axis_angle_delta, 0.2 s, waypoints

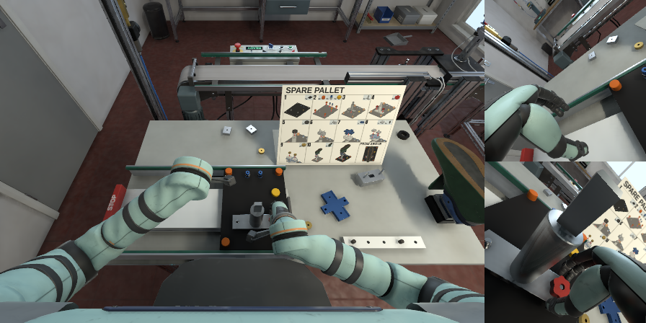R 294 -92 88, 1 6 -100, 98 -18 0, 35, tips 12 14 105, 21 61 106, 5 61 105. L 370 121 190, 0 0 -100, -94 -35 0, 52, tips 12 -7 104, 17 -72 105, 3 -72 105. Base. Head 0 54. Camera 73 1 718, 57 0 -82, 0 -100 0

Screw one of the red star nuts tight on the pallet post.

right position: 0.1 -0.2 -0.1; rotation: 0.02 -0.04 1.00 27.1; gripper: 3.8; thumb: 0.1 0.0 0.0; index: -0.1 0.3 0.0; middle: 0.0 0.3 0.0
left position: 0.1 -0.1 0.0; rotation: 0.73 0.67 0.14 0.1; gripper: 5.2; thumb: 0.0 0.0 0.0; index: 0.0 0.0 0.0; middle: 0.0 -0.1 0.0
base: 0.0 0.0 0.0
